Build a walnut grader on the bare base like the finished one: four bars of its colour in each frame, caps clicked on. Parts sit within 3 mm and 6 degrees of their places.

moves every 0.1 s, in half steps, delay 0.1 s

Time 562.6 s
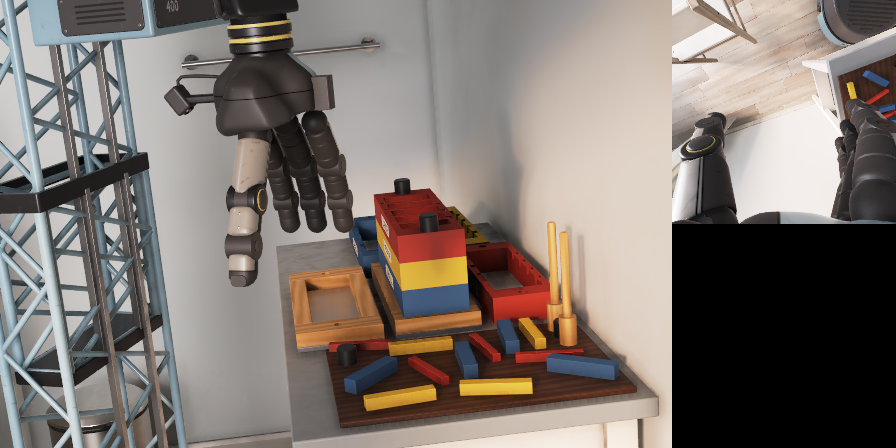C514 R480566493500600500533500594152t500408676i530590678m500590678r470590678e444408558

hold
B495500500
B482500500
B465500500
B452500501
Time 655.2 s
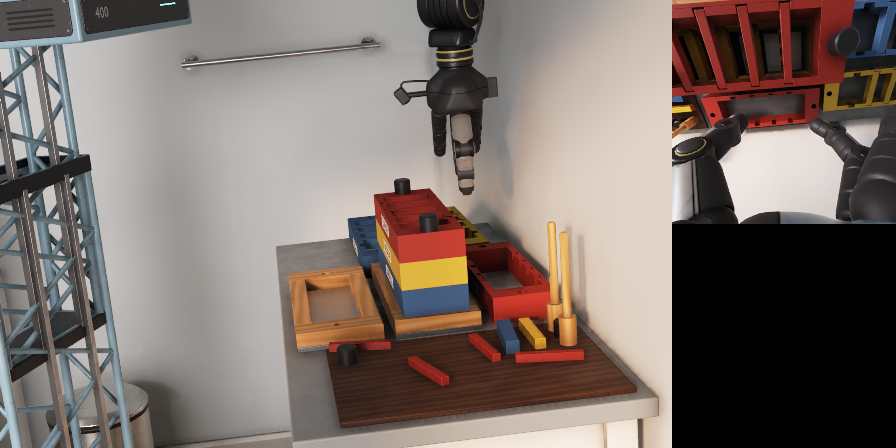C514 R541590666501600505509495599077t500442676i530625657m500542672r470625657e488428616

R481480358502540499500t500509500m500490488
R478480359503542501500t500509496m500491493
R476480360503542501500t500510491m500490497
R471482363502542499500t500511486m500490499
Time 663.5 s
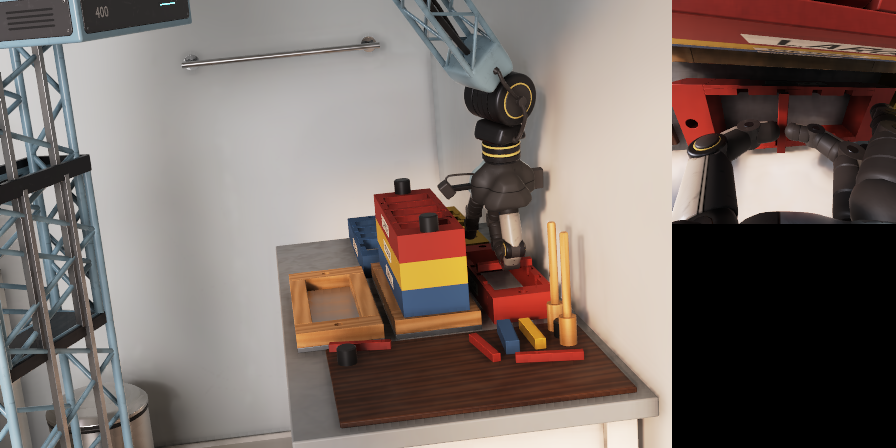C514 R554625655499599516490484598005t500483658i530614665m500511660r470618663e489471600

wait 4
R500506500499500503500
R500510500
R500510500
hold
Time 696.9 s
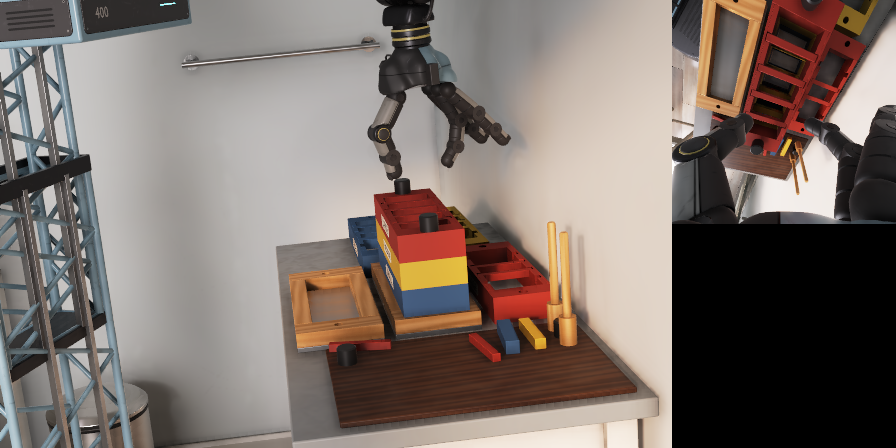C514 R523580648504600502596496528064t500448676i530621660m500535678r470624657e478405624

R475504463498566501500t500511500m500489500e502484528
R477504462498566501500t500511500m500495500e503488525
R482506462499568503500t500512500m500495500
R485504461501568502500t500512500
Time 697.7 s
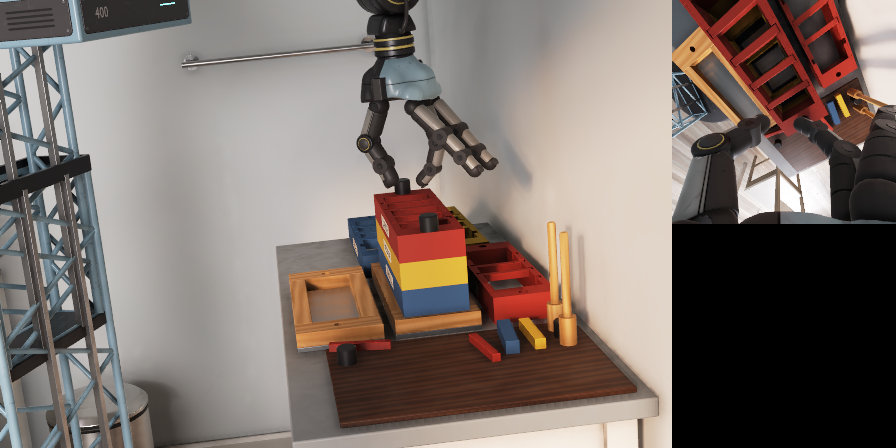C514 R516582632503600499579497439031t500469676i530620661m500523678r470624657e479402630

R498504459500568500500t500505500i500504496
R498504459501566502500r500501499
R499506458501566502500t500505500
R502506459500568500500t500501499i500504497m500497499r500503497
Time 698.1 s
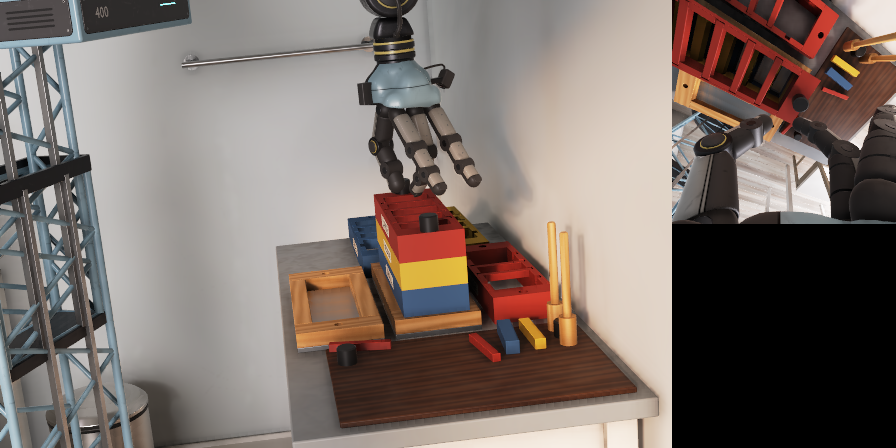C514 R516583624501600499542498409025t500473676i530620661m500522678r470621660e479404629

R506506457500568500500t500501500i500503497m500501500r500504496
R508504456500566500500i500505496r500504496
R511504454500566500500e501512484
R516504455500568500500i500502498
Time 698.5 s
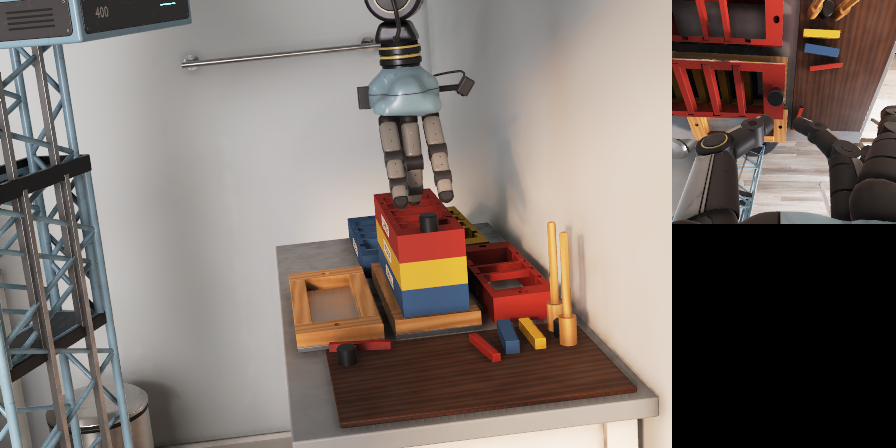C514 R518584615500600498496498400025t500474676i530624657m500523678r470621660e480406627

R517506454500568500500
R522506454500566500500
R526506454500566500500
R533506453500568500500
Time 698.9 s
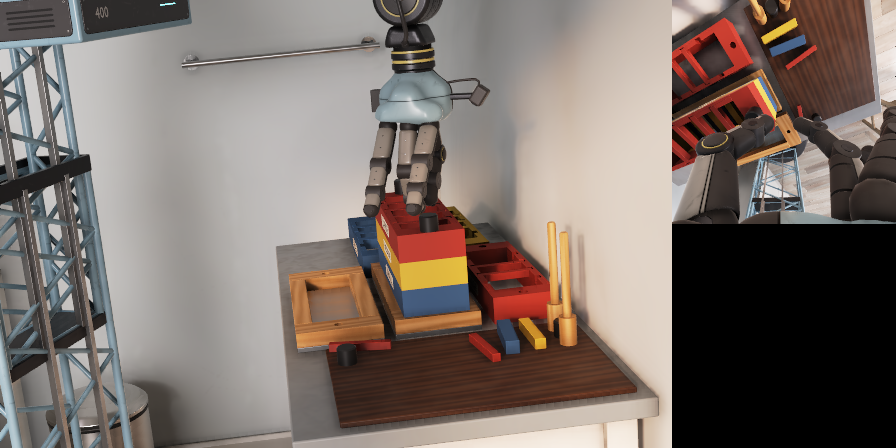C514 R522585606500600499451499413025t500474676i530625657m500523678r470621660e482409625

R534512450500568500500
R534524450499566498500
R533548450499566498500
R533574453501564497500
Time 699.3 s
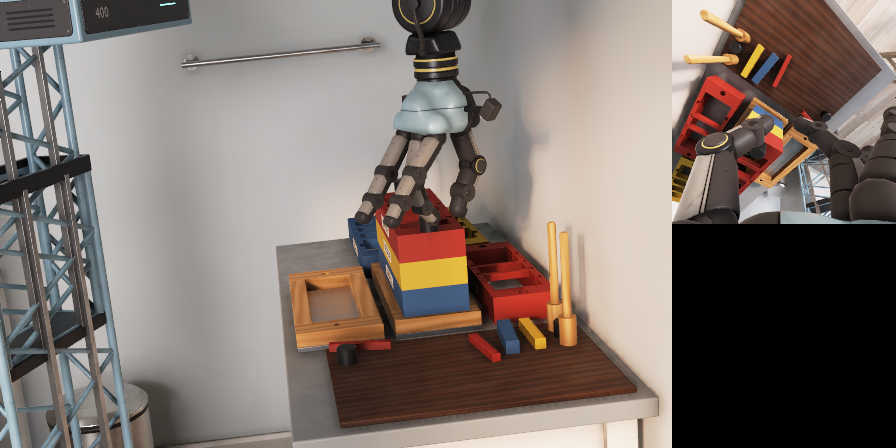C514 R529590596500600500417499445025t500474676i530625657m500523678r470621660e486417625

R528604462502554499500e540600476
R521622470499542498500e539612474
R512628483499526498500e535618476
R507618492499512498500e525604479
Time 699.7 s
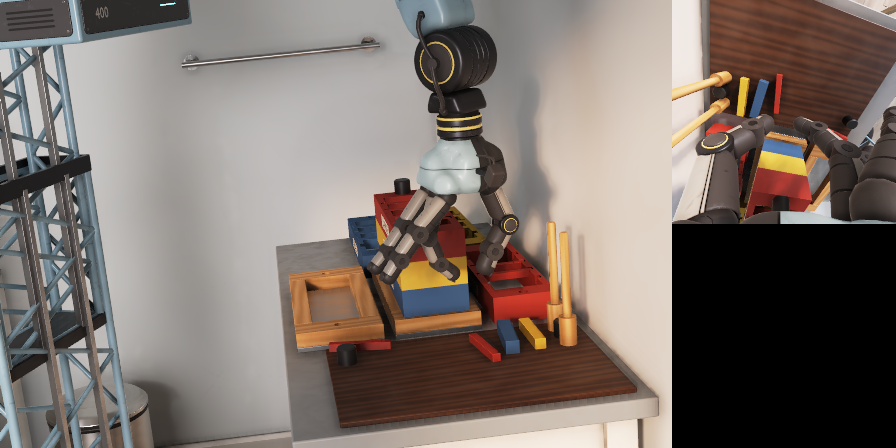C514 R534612590500600501404500473025t500474676i530625657m500523678r470621660e494439620

R501590497e517582485
R500558500e509550491
R500526500e502522495
R498508501e501508497
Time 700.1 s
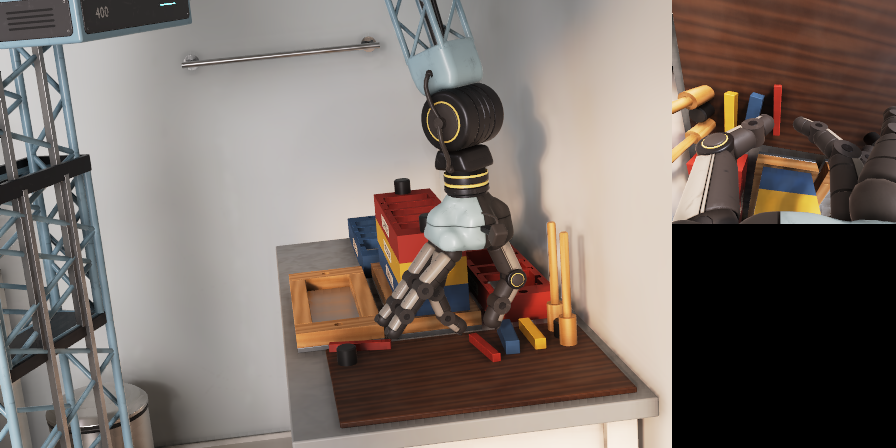C514 R534626590500600501403500474025t500474676i530625657m500523678r470621660e497451618

Re499500498
hold
hold
R500500500
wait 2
R500508500498502501500
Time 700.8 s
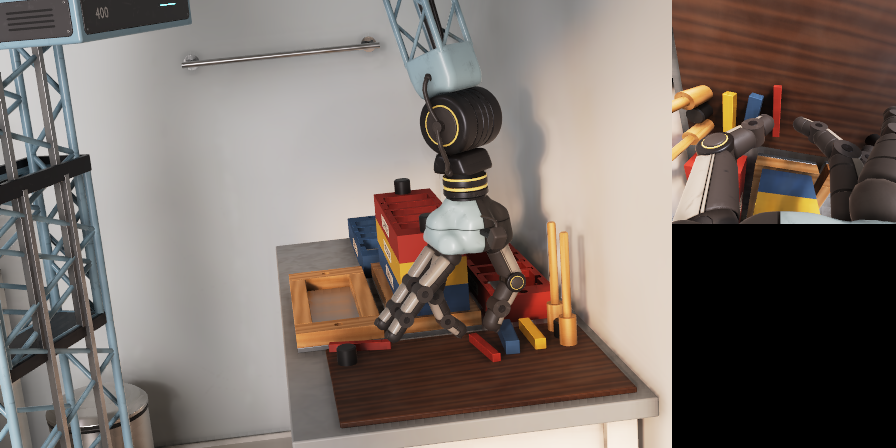C514 R534626589500600500403500474025t500474676i530625657m500523678r470621660e497451618

R500516500
R501524502
R500522500
R493514499
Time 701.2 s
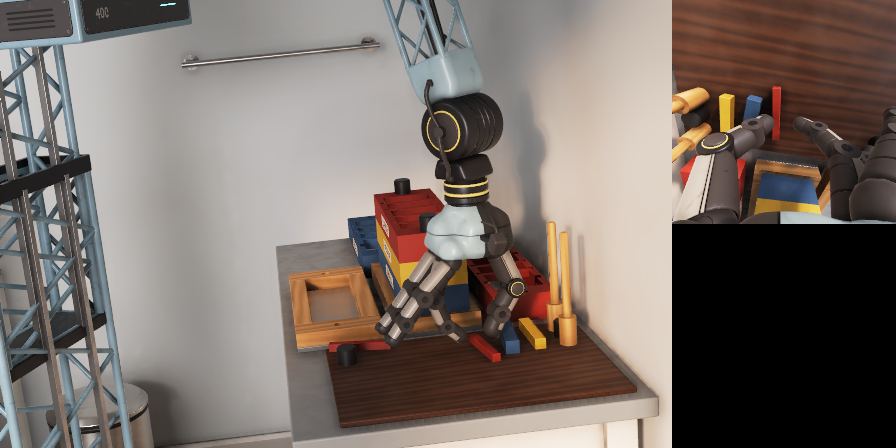C514 R534629589500600500403500475025t500474676i530625657m500523678r470621660e498455619

R488504497
R486498498
R485500496t500501500
R485500496
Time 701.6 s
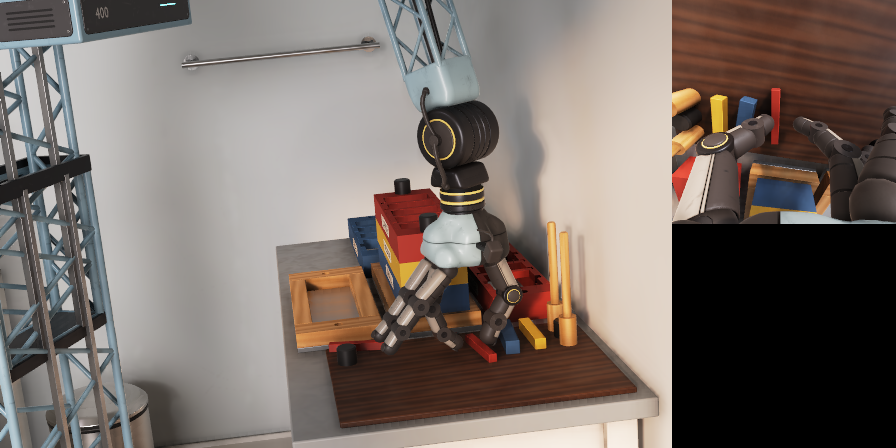C514 R532630589500600500403500475025t500474676i530625657m500523678r470621660e497454617

R484500495
R485500496
R485500496
R486500498
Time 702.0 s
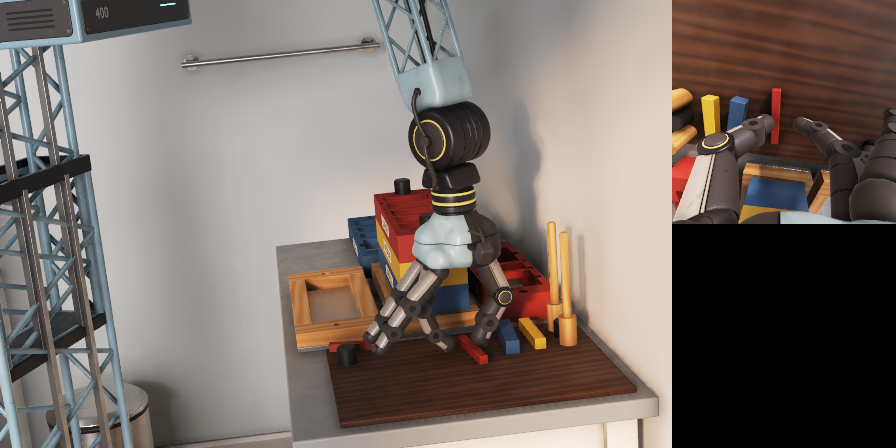C514 R529631588500600500403500475024t500475676i530625657m500523678r470621660e496454615

R485500496
R483500497
R485500496
hold
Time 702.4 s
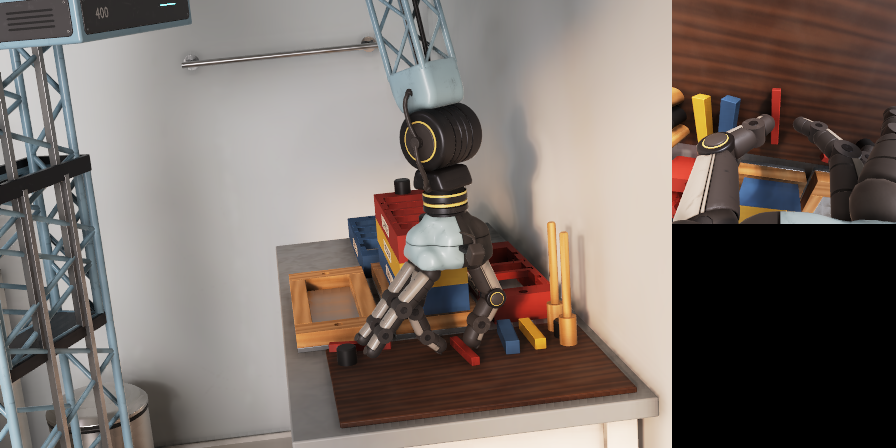C514 R526631587500600500403500475024t500475676i530625657m500523678r470621660e495453614

R497500499
hold
hold
R500482500
R500464500498498501500
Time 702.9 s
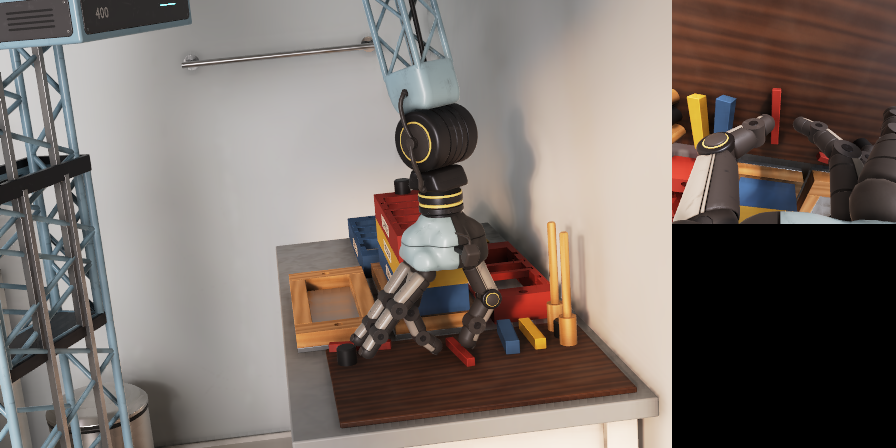C514 R525631587500600500403500475024t500475676i530625657m500523678r470621660e495452614

R504442500498484501500
R506436504498466501500t500499500m500501500
R513446503496448502500e489452505
R514466506496436502500e494470505
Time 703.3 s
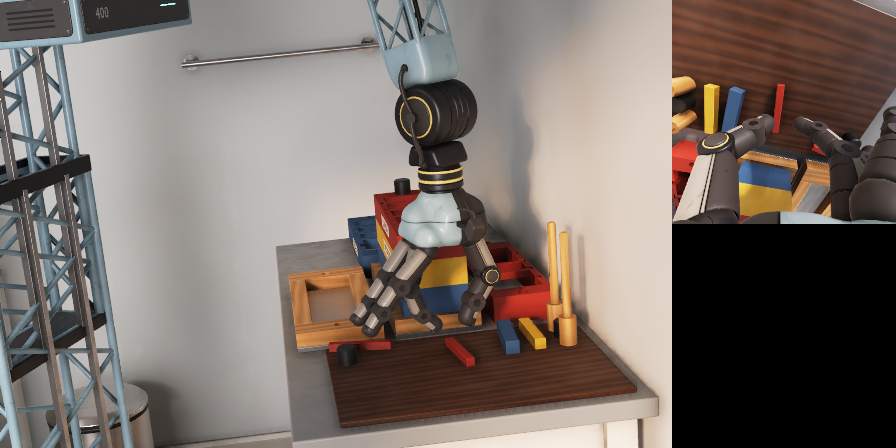C514 R526619588500600498408499461025t500475676i530625657m500523678r470621660e493441616

R517478507495432503500e496480506
R517482507494432501500e495482504
R517482507496432500500e494482501
R516484505496430500500e492482497
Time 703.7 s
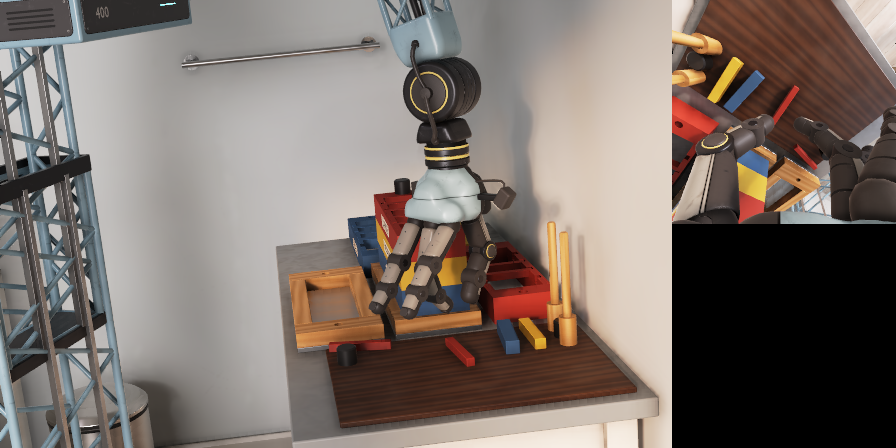C514 R529615589501600494436496423026t500474676i530625657m500524678r470621660e492438617

R516484505496430500500e490484494
R514484506495432498500e488484490
R514482506496432497500e486482485
R517482507496432497500
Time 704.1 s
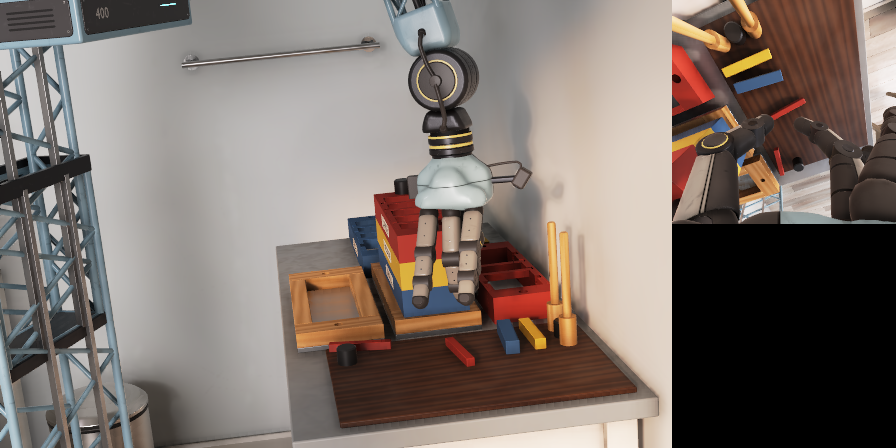C514 R532612590505600492479493402026t500474676i530625657m500524678r470621660e490435615

R516484505498432496500
R516484505497432495500
R515482504497432495500
R515482504497430495500
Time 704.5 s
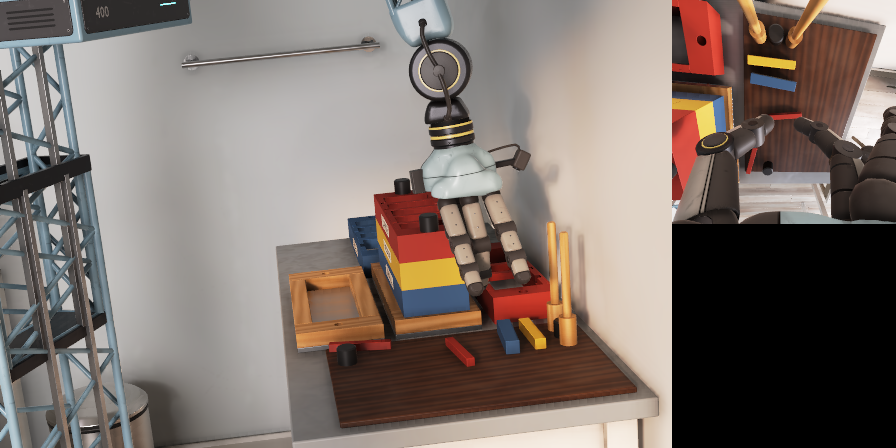C514 R536608591511599493527491404026t500474676i530625657m500524678r470621660e486432610

R516484505500430496500
R515484504500432496500
R515484504500432496500
R516484506502432495500e439514416
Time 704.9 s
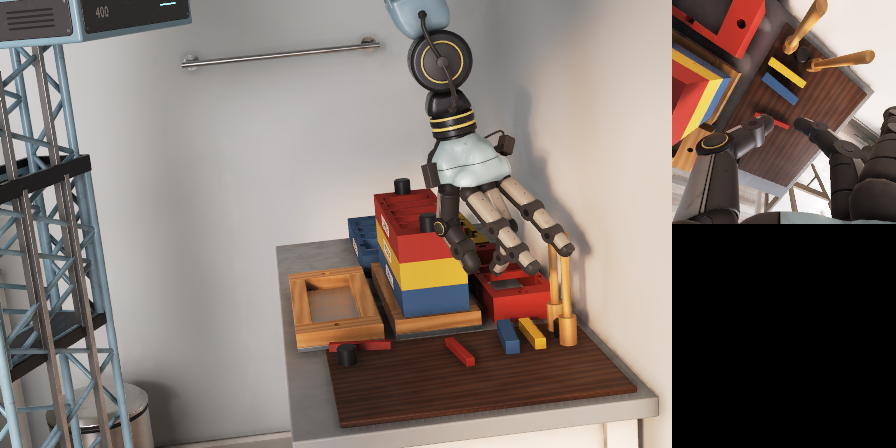C514 R539605592516599498568488428026t500474676i530625657m500524678r470621660e479431599

R515484504502432495500e432526406
R516490501504432494500e429540406
R517516503504430494500e441570411
R516548505505434496500e454598420
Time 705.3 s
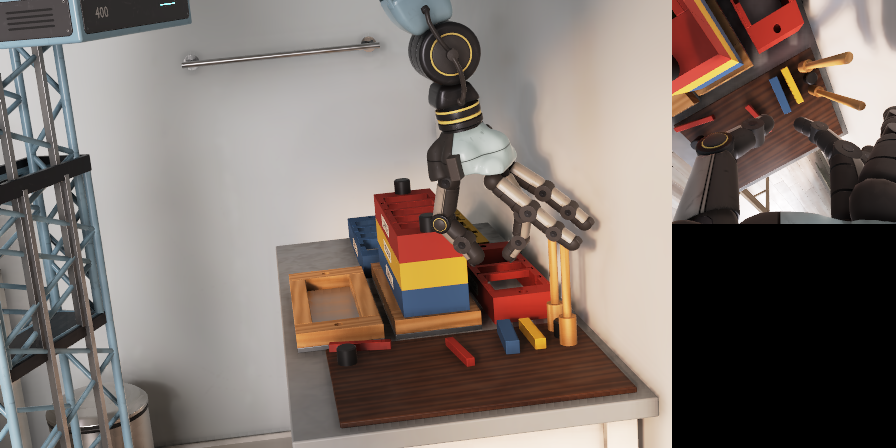C514 R542602594518598507594486468026t500474676i530625657m500524678r470621660e467439581

R513584503503452496500e479616443
R507604501503472496500e498612470
R502592504e511588490
R501562502
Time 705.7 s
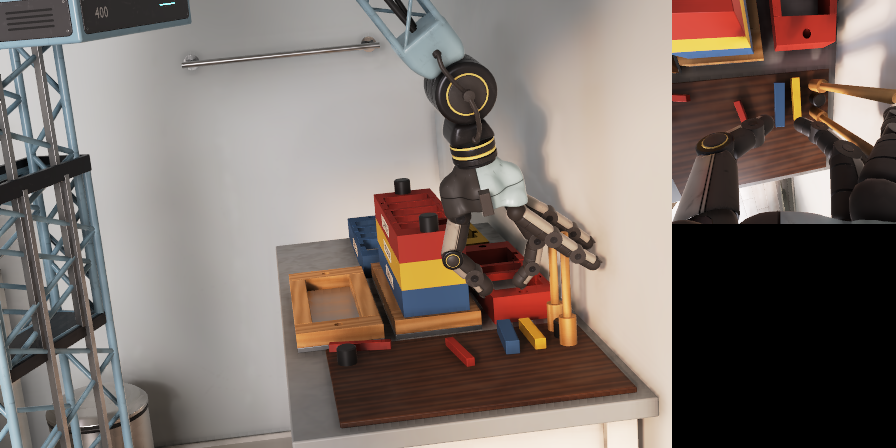C514 R545619594516598515599484497026t500474676i530625657m500524678r470621660e465460573

R500528500
R497510499
R498502501500500500500
hold
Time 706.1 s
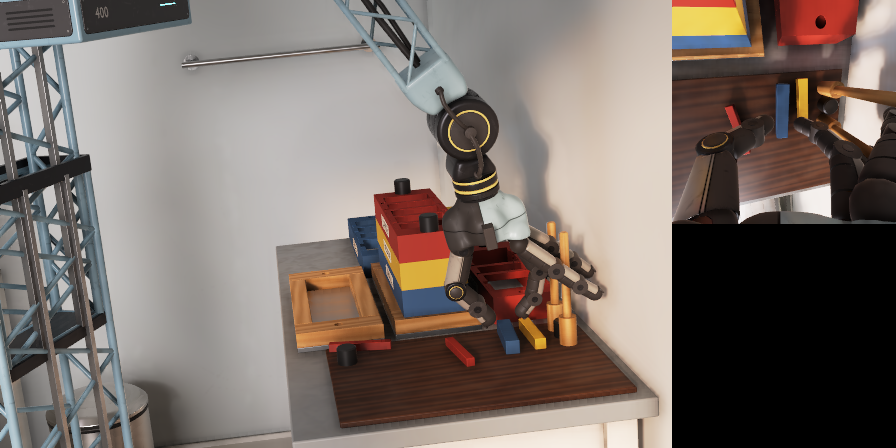C514 R545625594517598514599484497026t500474676i530625657m500524678r470621660e466463574

hold
hold
hold
R500512500
R500524500498498501500
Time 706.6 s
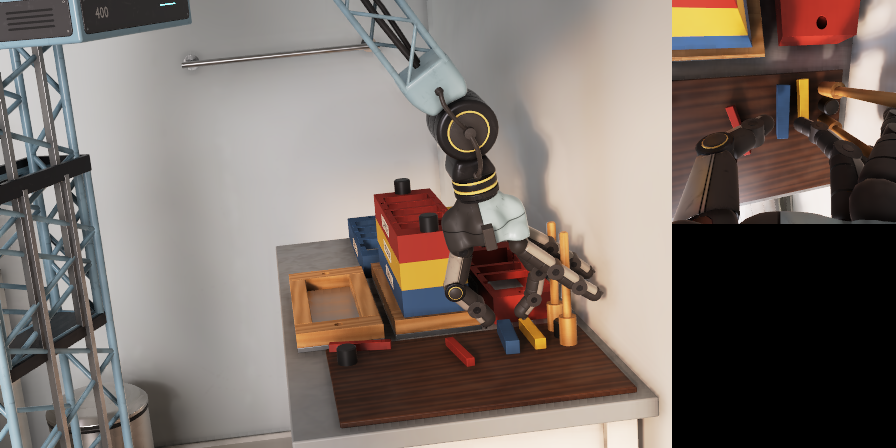C514 R545625594516598514599484497026t500474676i530625657m500524678r470621660e466464574

R500534500
R503530501
R500520500
hold
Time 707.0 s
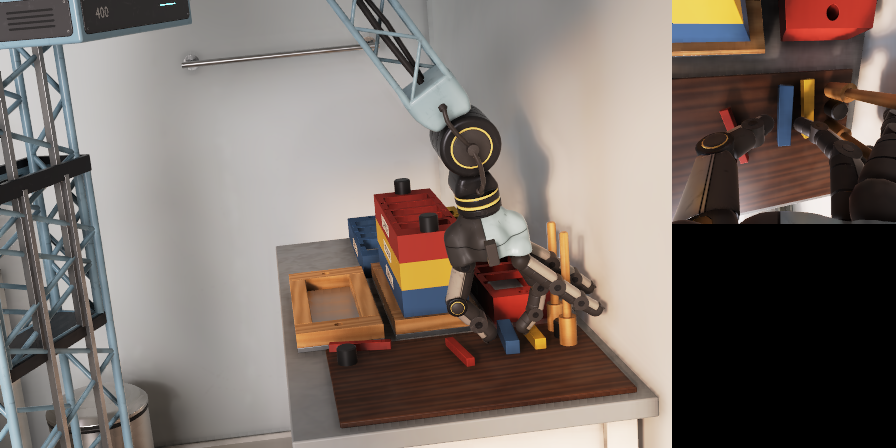C514 R545631595516598514599484498026t500474676i530625657m500524678r470621660e467469575

hold
Rt500501500m500499500r500503497
Rt500504500m500496500
hold
Rt500504500m500496500r500504496
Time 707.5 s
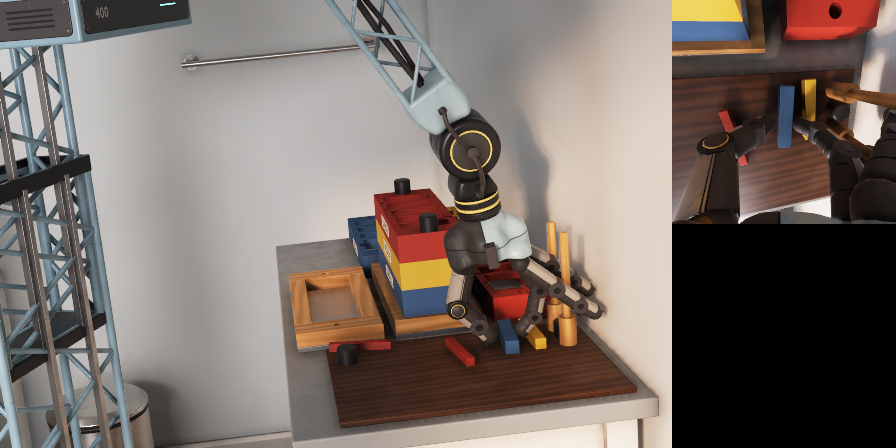C514 R545631594516598514599484498021t500477676i530625657m500521678r470620661e468469575

Rt500504500m500496500
Rt500504500m500496500
Rt500501500m500499500
Rt500501499i500496504m500498499r500503498
Ri500494505r500501499
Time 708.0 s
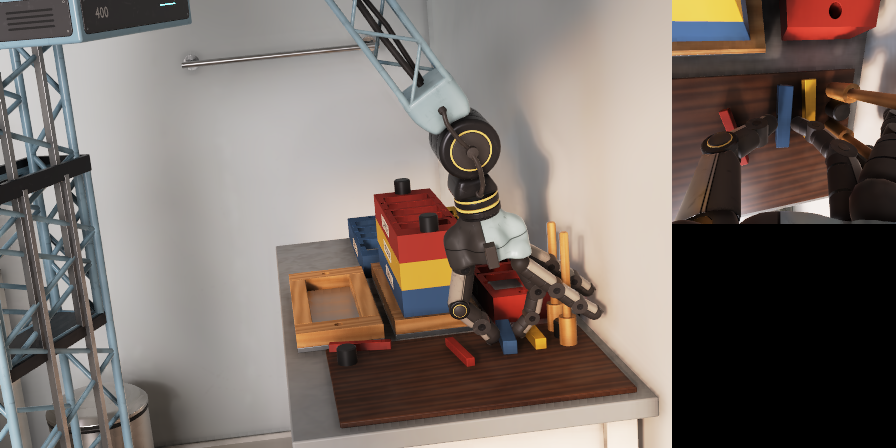C514 R545631594516598514599484498017t500479676i530624657m500519678r470620661e468469575

Rt500503499i500493506m500496499
Rr500498501
Ri500496503r500496503
Rr500495504
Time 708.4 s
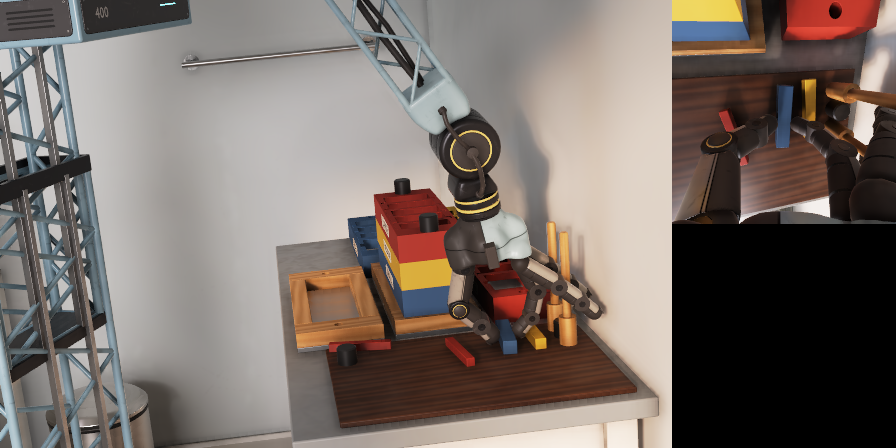C514 R545631594516598514599484498016t500479676i530617663m500519678r470619662e468469575

hold
R500498500
R500494500
R500486500
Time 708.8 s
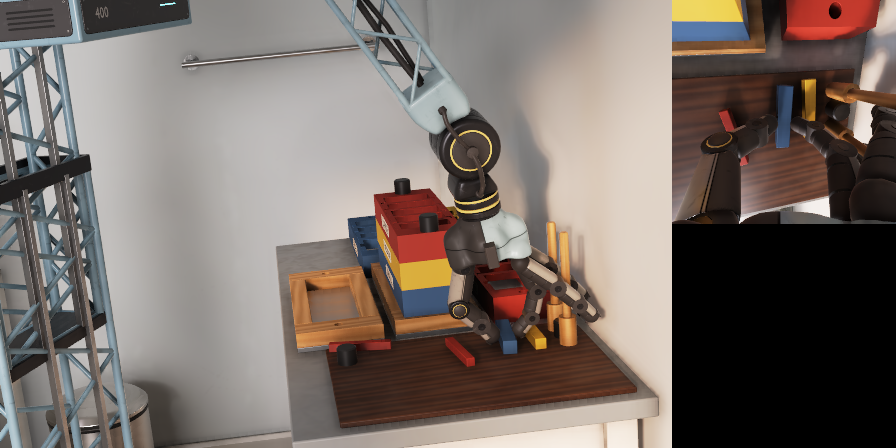C514 R545631594516598514599484498016t500479676i530615664m500519678r470615665e467468575

R500472500
R498446501
R498414501e482428495
R497388504e473408495
